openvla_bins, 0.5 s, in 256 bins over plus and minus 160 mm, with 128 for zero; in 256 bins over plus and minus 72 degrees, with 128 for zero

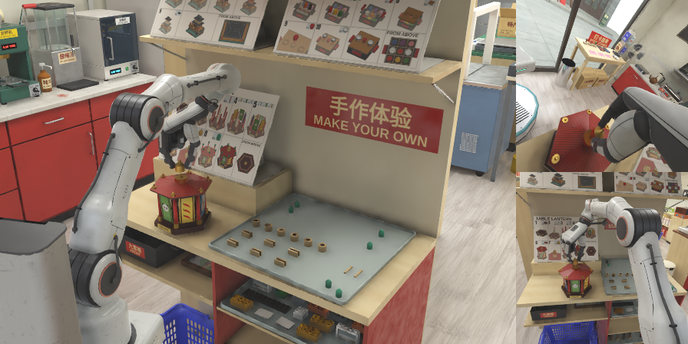R -237 -28 1665, -1 92 39, -100 -3 5, 12, tips 22 43 176, 22 89 178, 9 64 89, -14 61 79, -31 59 72. Base. Camera 831, 0 -92 -39

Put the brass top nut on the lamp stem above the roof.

129 131 128 128 128 128 0 128 128 128 128 128 128 128 128 128 128 128 128 128 128 128 128 128 128
